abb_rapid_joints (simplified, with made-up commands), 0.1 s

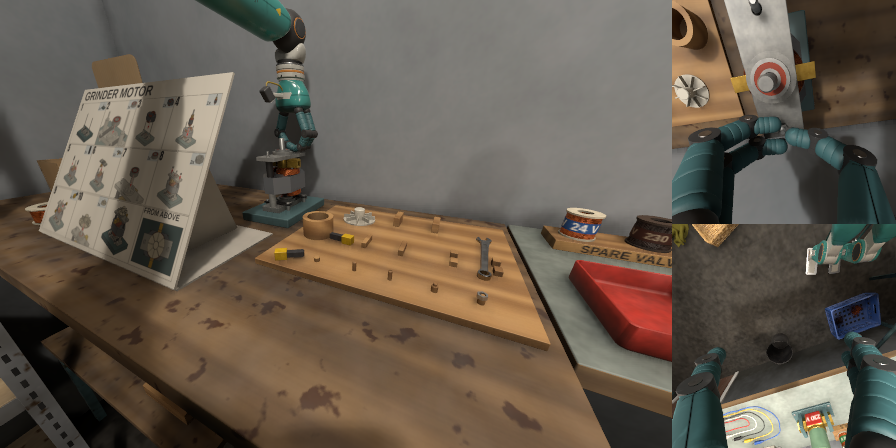R joints 79 111 -53 131 113 -88 -47, 304 -357 195, 0 0 -100, 0 100 0, 126, tips 0 -75 146, 12 74 147, -12 74 147. L joints 106 76 -113 51 -59 81 87, 531 551 139, 0 0 -100, -12 99 0, 0, tips 0 10 130, 12 -11 131, -12 -3 129. Torso joints 471. Base. Head 44 23. Camera 173 65 198, 66 65 -38, 70 -71 0
T_ROB_R: MoveAbsJ [78.5,110.7,-53.2,131.2,113.0,-88.3,-46.8], v10, fine, tool0;
T_ROB_R: g_MoveTo 126.1;
T_ROB_R: Set_thumb [0.0,-74.9,145.6];
T_ROB_R: Set_index [11.5,73.6,146.7];
T_ROB_R: Set_middle [-11.5,73.6,146.7];
T_ROB_L: MoveAbsJ [106.4,76.4,-112.7,50.7,-59.0,80.6,86.7], v10, fine, tool0;
T_ROB_L: g_MoveTo 0.2;
T_ROB_L: Set_thumb [0.0,10.1,130.2];
T_ROB_L: Set_index [11.5,-10.8,131.4];
T_ROB_L: Set_middle [-11.5,-3.5,129.1];
Set_torso [470.6];
Set_base [0.0,0.0,0.0];
Set_head [44.4,22.6];

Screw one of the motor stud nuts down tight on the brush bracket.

T_ROB_L: MoveAbsJ [106.8,76.2,-113.7,50.4,-58.3,80.3,103.9], v40, fine, tool0;
T_ROB_L: g_MoveTo 1.1;
T_ROB_L: Set_thumb [0.0,11.1,130.2];
T_ROB_L: Set_index [11.5,-11.8,131.4];
T_ROB_L: Set_middle [-11.5,-5.5,130.1];
Set_base [0.1,0.0,0.0];
